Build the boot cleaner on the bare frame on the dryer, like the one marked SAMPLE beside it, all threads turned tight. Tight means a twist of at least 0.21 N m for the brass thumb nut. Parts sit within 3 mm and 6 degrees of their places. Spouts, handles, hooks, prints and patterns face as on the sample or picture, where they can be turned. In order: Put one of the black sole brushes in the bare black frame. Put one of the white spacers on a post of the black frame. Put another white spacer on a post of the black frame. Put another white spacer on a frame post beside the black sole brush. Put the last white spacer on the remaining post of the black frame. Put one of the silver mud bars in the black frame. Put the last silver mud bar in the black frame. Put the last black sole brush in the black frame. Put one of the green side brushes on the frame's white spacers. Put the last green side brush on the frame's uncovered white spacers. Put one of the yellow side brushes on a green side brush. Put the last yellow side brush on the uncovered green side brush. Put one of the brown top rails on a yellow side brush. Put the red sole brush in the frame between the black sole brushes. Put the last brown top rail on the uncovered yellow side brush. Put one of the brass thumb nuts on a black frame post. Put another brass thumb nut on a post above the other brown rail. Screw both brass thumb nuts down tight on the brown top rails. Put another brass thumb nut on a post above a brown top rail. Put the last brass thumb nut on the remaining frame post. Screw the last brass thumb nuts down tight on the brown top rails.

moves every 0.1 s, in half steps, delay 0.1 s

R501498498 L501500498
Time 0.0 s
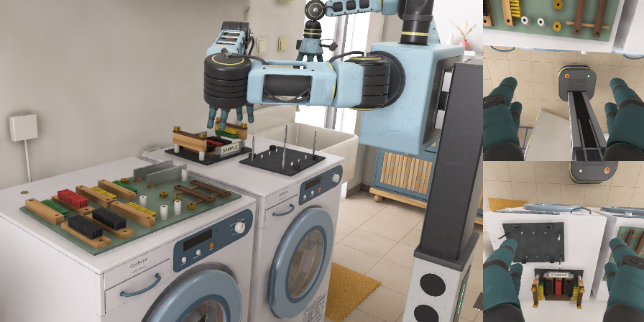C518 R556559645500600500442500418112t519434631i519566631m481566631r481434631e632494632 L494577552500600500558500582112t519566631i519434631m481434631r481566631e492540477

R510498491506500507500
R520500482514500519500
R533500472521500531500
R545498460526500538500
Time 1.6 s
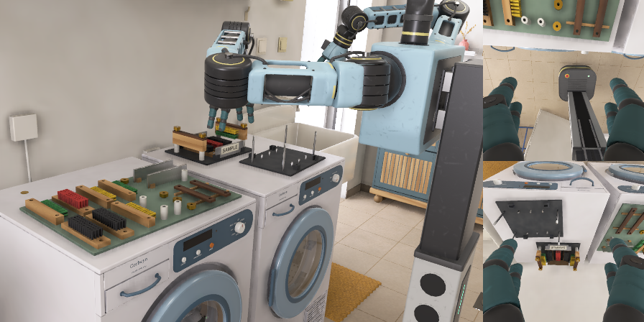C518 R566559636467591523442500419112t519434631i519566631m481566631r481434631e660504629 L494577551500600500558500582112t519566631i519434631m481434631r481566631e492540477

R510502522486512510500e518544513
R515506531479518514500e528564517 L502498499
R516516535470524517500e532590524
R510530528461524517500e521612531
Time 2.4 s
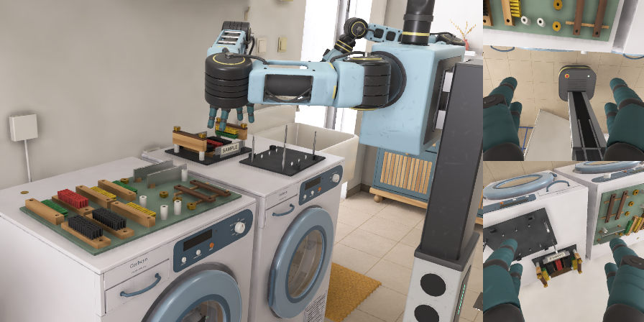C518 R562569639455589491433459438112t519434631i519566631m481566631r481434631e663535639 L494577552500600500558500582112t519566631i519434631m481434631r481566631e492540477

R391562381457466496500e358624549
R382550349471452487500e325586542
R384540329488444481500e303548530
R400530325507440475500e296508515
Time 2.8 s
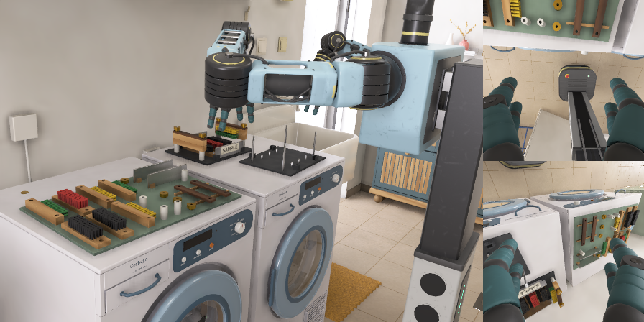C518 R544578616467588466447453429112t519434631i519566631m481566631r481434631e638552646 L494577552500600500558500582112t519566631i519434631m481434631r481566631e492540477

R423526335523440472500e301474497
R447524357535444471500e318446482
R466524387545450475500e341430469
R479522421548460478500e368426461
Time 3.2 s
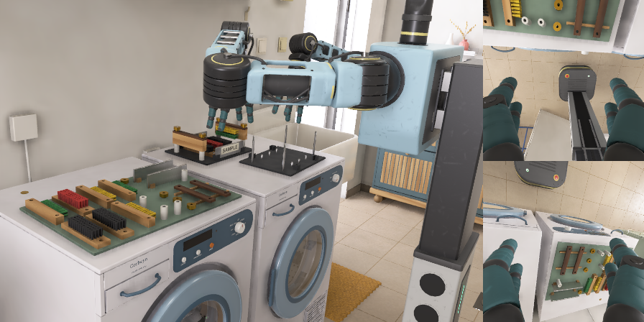C518 R535582595489596475464472411112t519434631i519566631m481566631r481434631e608546644 L494577551500600500558500582112t519566631i519434631m481434631r481566631e492540477

R488520449547468482500e397432461
R494514471540478486500e425444463
R498508484527486492500e453460474
R500504492516492498500
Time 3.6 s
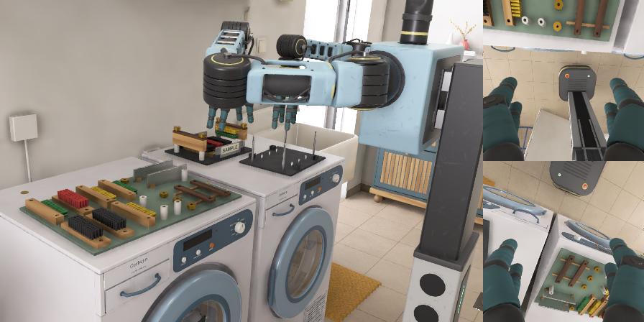C518 R533585589500600497477497403112t519434631i519566631m481566631r481434631e593536638 L494577551500600500558500582112t519566631i519434631m481434631r481566631e492540477

hold
hold
R504500501500500500500
hold
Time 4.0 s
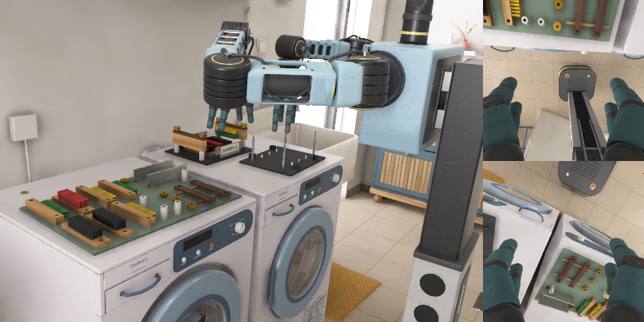C518 R533585589500600500478500402112t519434631i519566631m481566631r481434631e592535637 L494577551500600500558500582112t519566631i519434631m481434631r481566631e492540477

hold
hold
hold
R504498499
R506498498
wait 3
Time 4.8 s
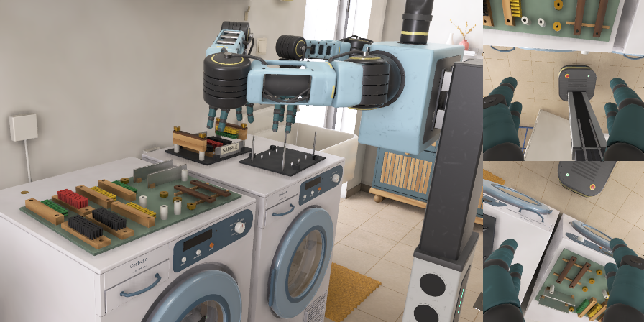C518 R534585589500600500478500402112t519434631i519566631m481566631r481434631e593535638 L494577551500600500558500582112t519566631i519434631m481434631r481566631e492540477

hold
R502506499e498508499 L502506499e499506502
R502518499e498520499 L504518499e499520502
R502536499e498538499 L504536499e499538502
R502552499e500554500 L502552499e501556502
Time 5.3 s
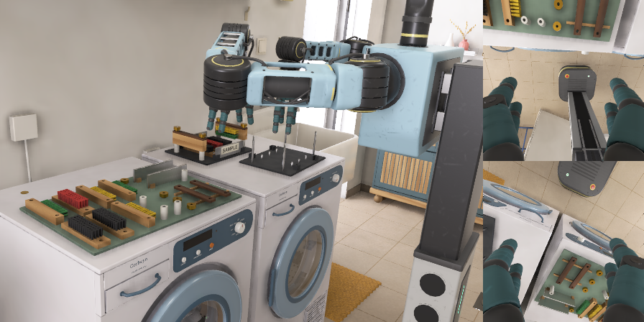C518 R534588589500600500478500402112t519434631i519566631m481566631r481434631e593538638 L494580551500600500558500582112t519566631i519434631m481434631r481566631e492542477

R502568499e500562500 L502568499e500564500
R502568499e500564500 L502568499e500564500
R502566499e500564500 L502564499e500562500
R504560499e500564500 L502560499e500562500
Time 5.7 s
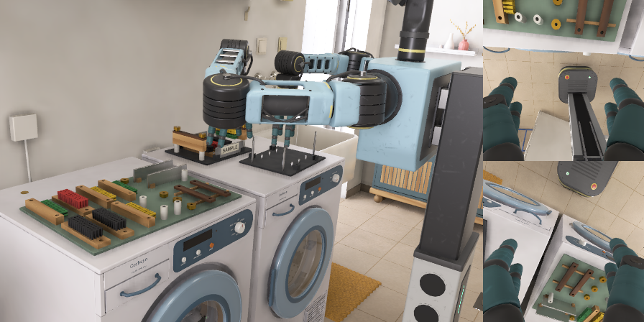C518 R534599589500600500478500402112t519434631i519566631m481566631r481434631e593548638 L494591551500600500558500582112t519566631i519434631m481434631r481566631e492552477

R504558499e500562500 L504558499e500560500
R504556499e500558500 L504556499e500560500
R502552499e499554498 L502550499e501556502
R502540499e498548499 L502538499e499550504
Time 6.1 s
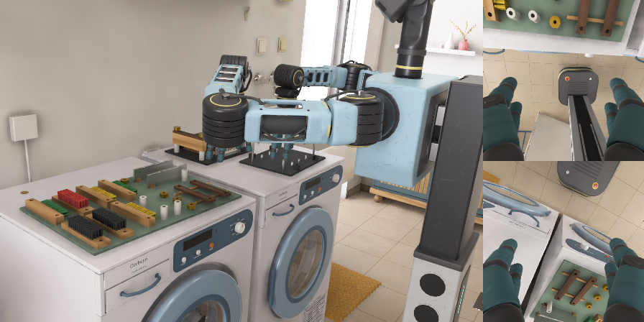C518 R534608589500600500478500402112t519434631i519566631m481566631r481434631e593557638 L494600551500600500558500582112t519566631i519434631m481434631r481566631e492562477

L502522499
hold
hold
hold
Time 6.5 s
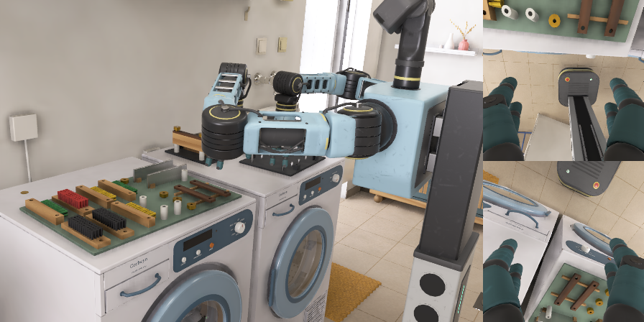C518 R534611589500600500478500402112t519434631i519566631m481566631r481434631e593561638 L494603551500600500558500582112t519566631i519434631m481434631r481566631e492566477

R502502499t500507500i500493500m500493500r500507500 L496508493t500493500i500507500m500507500r500493500
R502504499t500512500i500488500m500488500r500512500 L490518486500502500500t500488500i500512500m500512500r500488500
R502506499t500511500i500489500m500489500r500511500 L478536473500504500500t500488500i500512500m500512500r500488500
R502506499t500511500i500489500m500489500r500511500 L469546465500506500500t500489500i500511500m500511500r500489500
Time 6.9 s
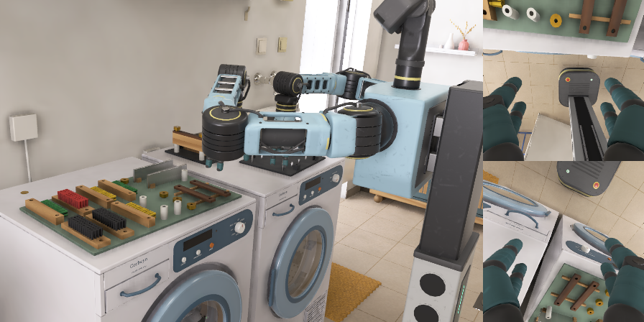C518 R534611589500600500478500402095t519445631i519556632m481556632r481444632e592561638 L493605550500600500558500581095t519555631i519444631m481444631r481556631e492566475

R502506499t500511500i500489500m500489500r500511500 L469546463500506500500t500489500i500511500m500511500r500489500
Rt500511500i500489500m500489500r500511500 L475536472t500489500i500511500m500511500r500489500
Rt500511500i500489500m500489500r500510500 L486522481t500489500i500511500m500511500r500489500
Rt500511500i500490500m500490500r500510500 Lt500489500i500511500m500511500r500489500
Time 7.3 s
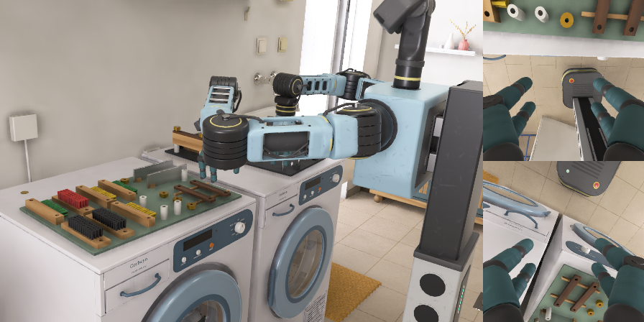C518 R534612589500600500478500402070t519458631i519544632m481544632r481456632e593561638 L488612545501600500560500580070t519542631i519456631m481456631r481544631e493569469

Rt500511500i500489500m500489500r500511500 Lt500489500i500511500m500511500r500489500
Rt500512500i500489500m500489500r500511500 Lt500495500i500511500m500511500r500489500
Rt500512499i500489499m500489499r500511499 Lt500495500i500505500m500505500r500495500
Rt500506499i500488499m500488499r500512499 Li500505500m500505500r500495500
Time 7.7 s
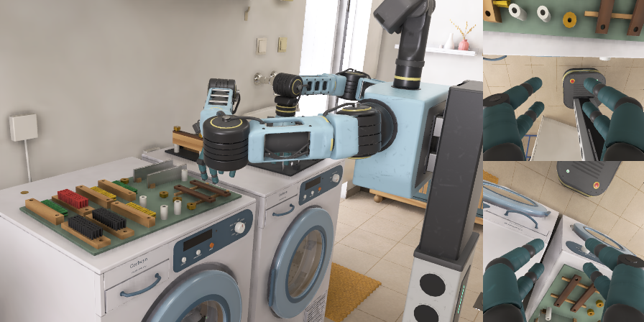C518 R534612589500600500478500402040t519474631i519530631m481530631r481470631e593561638 L488612544500600500561500580048t519532631i519468632m481468632r481532632e493569469

Rt500505500i500494500m500494500r500506500 Lt500494499i500507499m500507499r500493499
Rt500502500i500495500m500495500r500505500 Lt500499499i500502499m500502499r500498499
Rt500503499i500496499m500496499r500504499 L504498501i500501500m500501500r500499500
Rt500508498i500488497m500488497r500512497 Lt500501500i500499500m500499500r500501500
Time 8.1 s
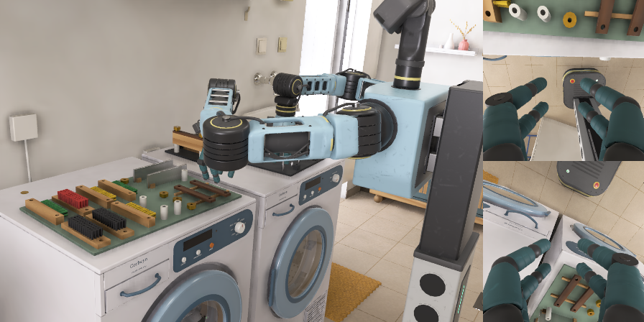C518 R534612589500600500478500402031t519477631i519524631m481524631r481476631e593561638 L488612544500600500560500580042t519529631i519471631m481471631r481529631e493569469

Rt500502500i500496499m500496499r500504499
Rt500498501i500502501m500502501r500499501
hold
hold
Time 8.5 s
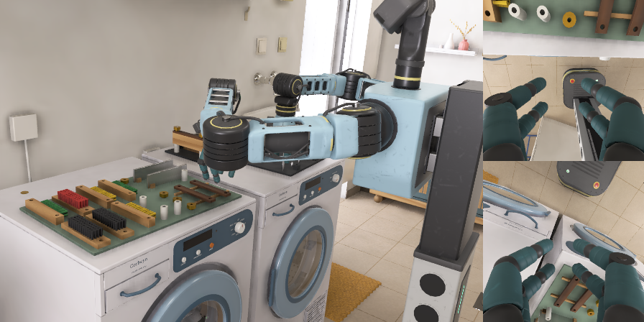C518 R534612589500600500478500402029t519477631i519523631m481523631r481478631e593561638 L488612544500600500561500580043t519529631i519471631m481471631r481529631e493569469

hold
Rr500499500 B501502500
B505509499
B510518499
B515528498
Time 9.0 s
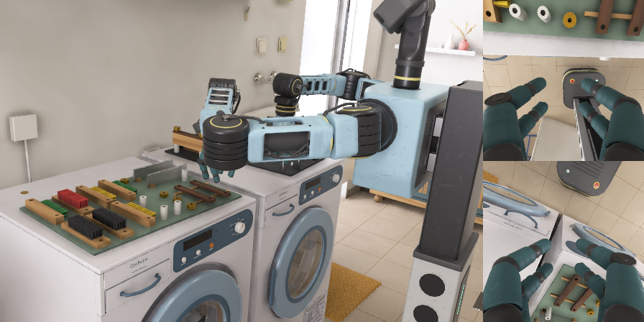C518 R532612588500600500478500402030t519477631i519523631m481523631r481477631e589561636 L486612544500600500561500579043t519529631i519471631m481471631r481529631e490569468

B520537498
B525545497
B528552496
B531557496
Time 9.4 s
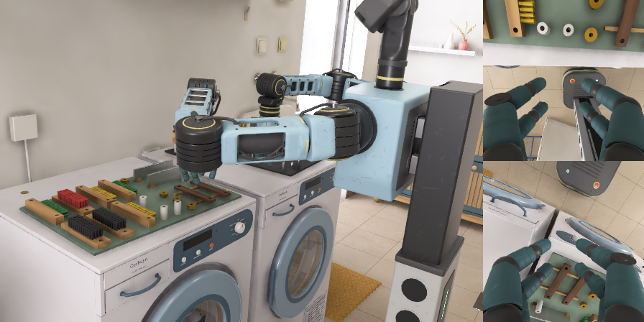C518 R516612581500600500477500403030t519477631i519523631m481523631r481477631e572561627 L470612537500600500561500579043t519529631i519471631m481471631r481529631e471569460

B533560496
B534561496
B534562495
B533561495
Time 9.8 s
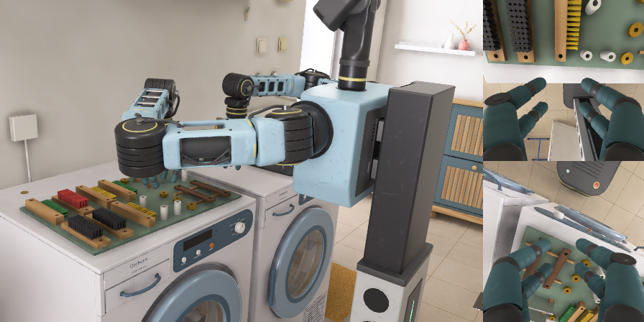C518 R491612569500600500476500403030t519477631i519523631m481523631r481477631e548561615 L444612526500600500562500578043t519529631i519471631m481471631r481529631e445569449

B531558496
B528553497
B525547497
B522539497
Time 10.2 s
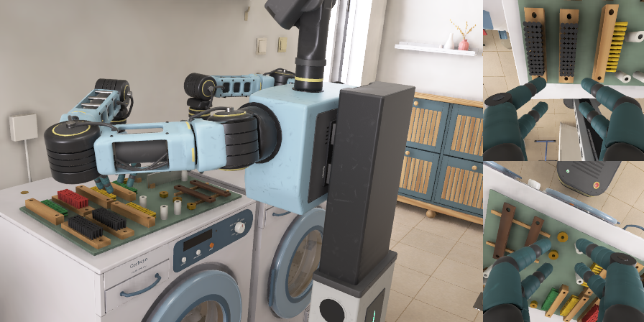C518 R467612558500600500475500403030t519477631i519523631m481523631r481477631e526561605 L420612515501600500563500578043t519529631i519471631m481471631r481529631e421569439

B517531497
B512522498
B506512499
hold
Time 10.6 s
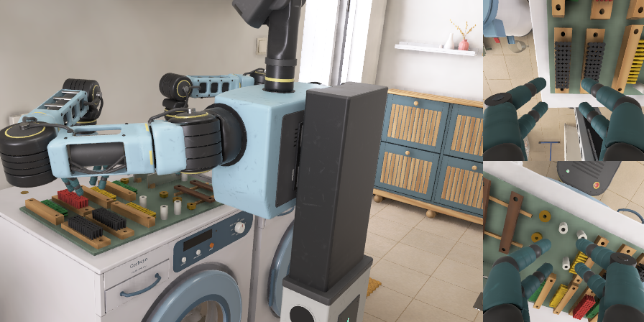C518 R455612553500600500474500403030t519477631i519523631m481523631r481477631e517561600 L408612511501600500564500577043t519529631i519471631m481471631r481529631e410569436

hold
hold
hold
hold
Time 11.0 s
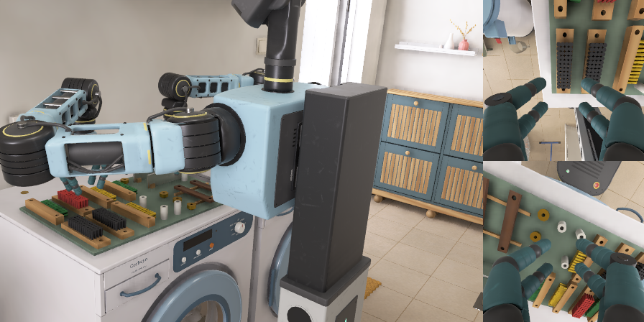C518 R456612554500600500474500403030t519477631i519523631m481523631r481477631e517561600 L409612511500600500564500577043t519529631i519471631m481471631r481529631e411569436

L499500498
hold
hold
hold
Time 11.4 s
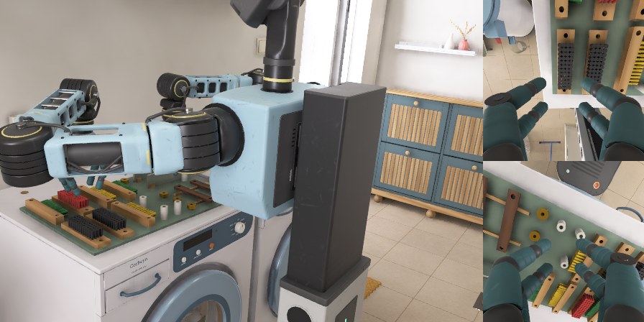C518 R456612554500600500474500403030t519477631i519523631m481523631r481477631e516561600 L408612511500600500564500577043t519529631i519471631m481471631r481529631e411569435

hold
R502500499
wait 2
R499514504 L499514504
R496532509500502500500 L495532510500502500500
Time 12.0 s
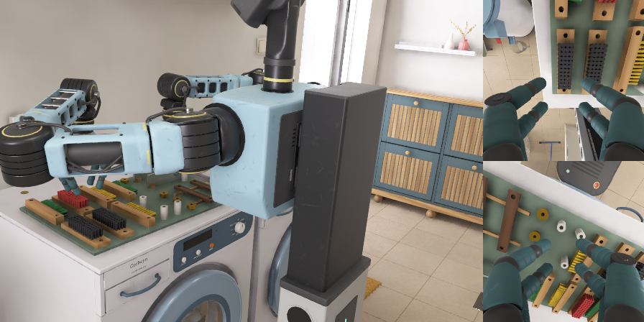C518 R456612554500600500474500403030t519477631i519523631m481523631r481477631e516562600 L408612511500600500564500577043t519529631i519471631m481471631r481529631e411569436

R496562509 L493562512
R498584507 L495584510
R501584502 L499584504
R502568499 L500566500
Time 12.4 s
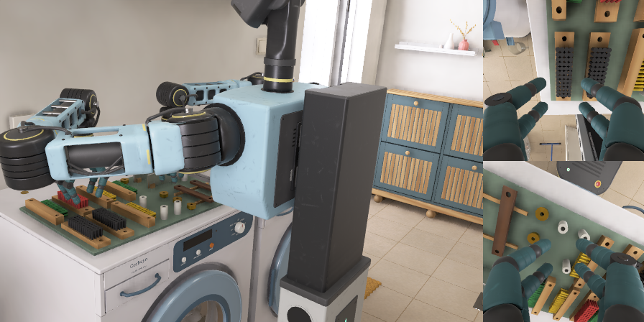C518 R455624555501600500473500404030t519477631i519523631m481523631r481477631e516567600 L407624513501600499564500577043t519529631i519471631m481471631r481529631e411573437

R504540499 L504540499
hold
hold
L502500499
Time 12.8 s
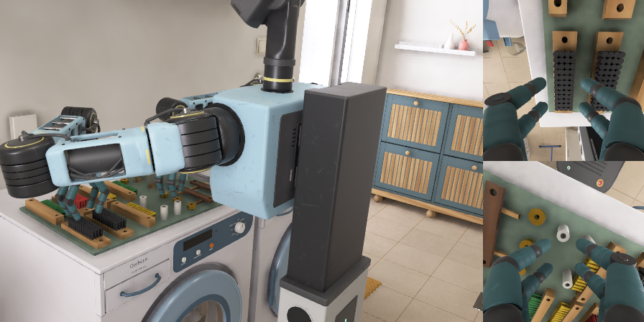C518 R455629555500600500474500404030t519477631i519523631m481523631r481477631e517569600 L407629513501600500564500577043t519529631i519471631m481471631r481529631e411575437

R502500499
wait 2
R502508499 L502506499500502500500
R502516499 L502516499
R502534499 L502532501
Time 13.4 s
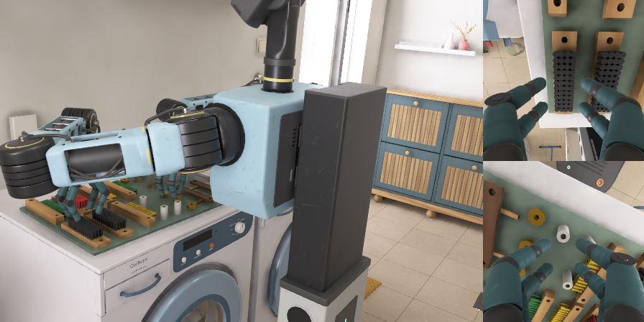C518 R455630555500600500474500404030t519477631i519523631m481523631r481477631e517570600 L407630513501600500565500576043t519529631i519471631m481471631r481529631e411575436

R502544499 L502544501
R502544501 L502542501
R502536499 L502534499
hold
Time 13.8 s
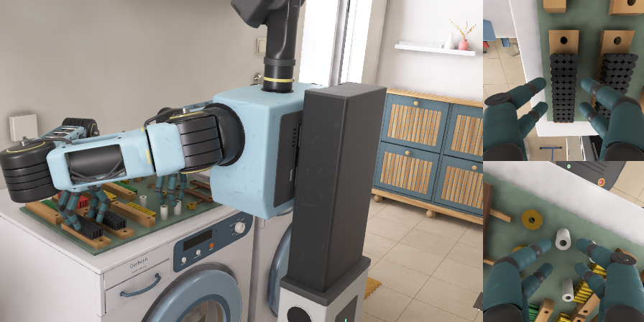C518 R455637555500600500474500404030t519477631i519523631m481523631r481477631e516573599 L407637513501600500565500576043t519529631i519471631m481471631r481529631e412578437

hold
R502502499
Rt500506500i500494500m500494500r500506500 L504500499t500496500i500505500m500505500r500495500
Rt500504500i500497500m500497500r500503500
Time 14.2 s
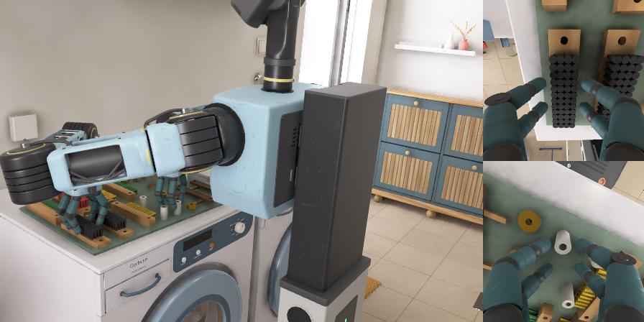C518 R455638555500600500474500404028t519478631i519522631m481522631r481478631e516573599 L407638513501600500565500576041t519529631i519471631m481471631r481529631e412578437

Rt500506498i500490497m500490497r500510497 Lt500496500i500505500m500505500r500495500
Rt500505500i500495500m500495500r500505500 Lt500496500i500505500m500505500r500495500
Ri500496500m500496500 Lt500496500i500505500m500505500r500495500
Rt500497501i500502501m500498501r500502501 Lt500496500i500502500m500501500r500499500
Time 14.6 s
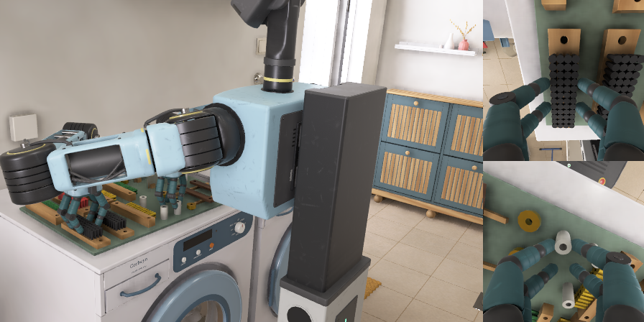C518 R455638555500600500474500404016t519484631i519516631m481515631r481485630e516573599 L407638513501600500565500576032t519524631i519476631m481476631r481524631e412578437

Ri500502500m500496500r500504500 Lt500496499i500508498m500508498r500492498
Rt500504499i500496499m500497499r500503499 Lt500491497i500517494m500517494r500483494
Rt500511496i500486495m500489495r500511495 Lt500486495i500524491m500524491r500476491
Rt500516494i500479491m500483491r500517491
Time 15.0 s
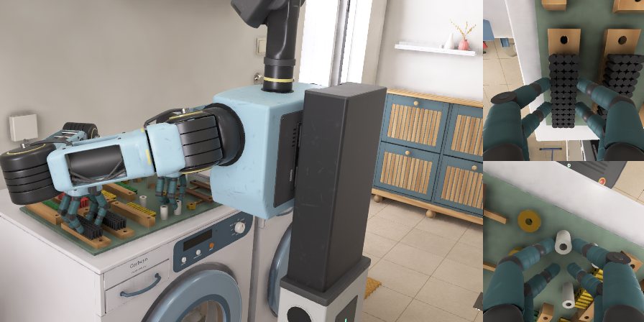C518 R455638555500600500474500404015t519485631i519516631m481511629r481490630e516573599 L407638513501600500565500576029t519523630i519478631m481478631r481522631e412578437

Rt500515494i500478490m500483491r500517491
Ri500478490m500488494r500512494
Rt500513495
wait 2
R502484499 L502484499
R504468499 L502466499
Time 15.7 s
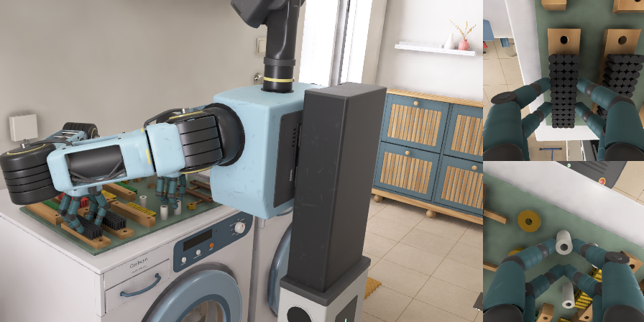C518 R455638555500600500474500404013t519486630i519515630m481506627r481494627e516573599 L407638513501600500565500576028t519522630i519478631m481478631r481522631e412578437

R504438499 L502436499
R504414501 L504412501
R509396510 L514394513
R516388520 L525388528500498500500
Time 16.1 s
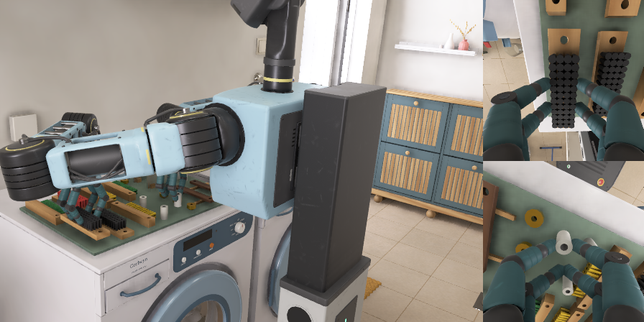C518 R455626555500600500473500404013t519486630i519515630m481506627r481494627e517568600 L407626513501600500565499576028t519522630i519478631m481478631r481522631e411574437

R529392537 L544392552500496500500
R540404551 L560404572500494500500
R549428563 L577426588498494501500
R553450570 L584448599500492500500
